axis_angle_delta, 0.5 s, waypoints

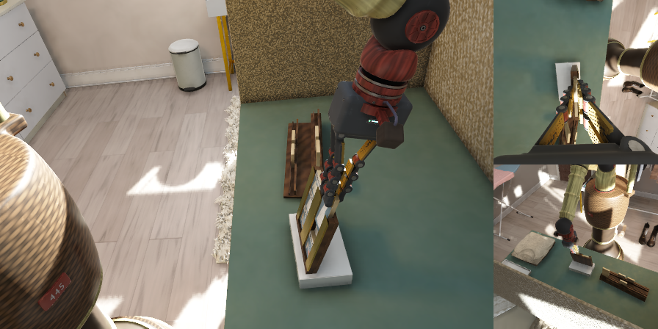R 614 267 206, -25 -11 -96, -88 -40 27, 7. Camera 691 -162 632, -36 68 -64, 92 37 -12

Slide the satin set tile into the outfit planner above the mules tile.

position: -0.3 -0.2 -1.5; rotation: 0.96 -0.28 -0.01 0.4; gripper: 3.0
